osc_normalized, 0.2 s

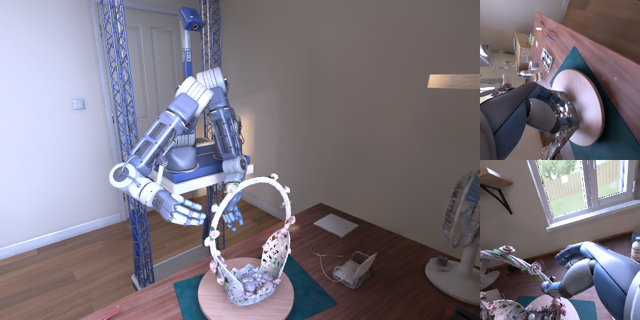R 730 -360 345, 39 82 -42, 90 -43 0, 44, tips 13 11 104, 20 68 105, 5 67 105, -8 34 55. L 607 -137 167, 41 23 -88, -20 97 15, 14, tips 12 -21 104, 13 -57 106, 5 -37 62, -8 -34 56. Camera 1270 -669 678, -74 61 -30, 64 77 0

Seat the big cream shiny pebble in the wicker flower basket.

[-0.080, -0.175, 0.088, 0.000, 0.000, 0.000, -0.09, 0.000, 0.000, 0.000, 0.000, 0.000, 0.000, 0.000, 0.000, 0.000, 0.000, 0.000, 0.000, -0.035, 0.010, 0.012, 0.000, 0.000, 0.000, 0.66, 0.000, 0.000, 0.000, 0.000, 0.000, 0.000, 0.000, 0.000, 0.000, 0.000, 0.000, 0.000]
